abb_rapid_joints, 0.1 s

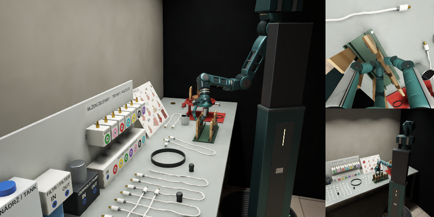R joints -91 18 85 36 -96 94, 21 430 105, 7 12 -99, 100 1 7, 6, tips 0 -6 150, 17 10 152, -7 4 148. Torso joints 841. Base. Camera -1422 967 637, 94 -20 -29, -21 -98 -1
MoveAbsJ [-90.6,18.2,85.3,36.2,-95.5,93.7], vmax, fine, tool0;
g_MoveTo 5.6;
Set_thumb [0.0,-5.9,150.1];
Set_index [17.0,9.8,152.0];
Set_middle [-6.8,3.9,148.1];
Set_torso [840.6];
Set_base [0.0,0.0,0.0];

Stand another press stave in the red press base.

MoveAbsJ [-90.6,18.5,87.9,36.4,-97.7,95.4], vmax, fine, tool0;
g_MoveTo 6.2;
Set_thumb [0.0,10.1,139.8];
Set_index [-10.5,-6.2,133.7];
Set_middle [10.2,-5.8,135.3];
